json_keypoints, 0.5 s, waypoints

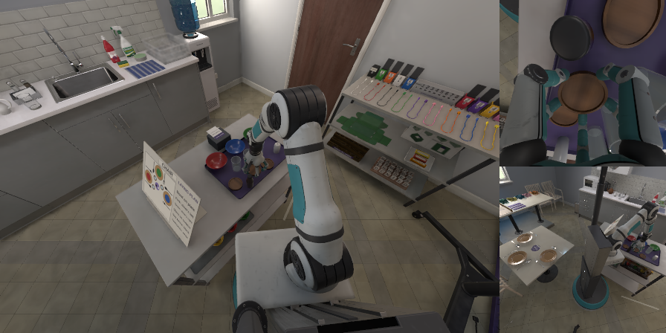R 568 106 157, 0 0 -100, 99 13 0, 78, tips 0 -46 147, 45 -15 147, 28 38 147, -27 38 147, -45 -15 147. Base. Head -5 54. Camera 17 181 947, 58 -5 -81, -9 -100 0
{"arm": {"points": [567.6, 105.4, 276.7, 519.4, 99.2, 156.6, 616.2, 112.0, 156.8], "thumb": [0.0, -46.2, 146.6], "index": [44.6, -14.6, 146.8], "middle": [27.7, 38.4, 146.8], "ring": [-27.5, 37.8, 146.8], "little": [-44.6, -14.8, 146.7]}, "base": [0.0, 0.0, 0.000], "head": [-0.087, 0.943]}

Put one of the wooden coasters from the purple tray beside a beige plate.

{"arm": {"points": [530.8, 55.3, 355.5, 489.6, 49.1, 235.6, 571.2, 61.9, 235.4], "thumb": [0.0, -41.3, 146.0], "index": [37.8, -11.7, 145.4], "middle": [23.0, 30.9, 145.4], "ring": [-23.5, 32.1, 145.5], "little": [-37.8, -12.8, 145.3]}, "base": [-0.1, 0.0, 0.000]}
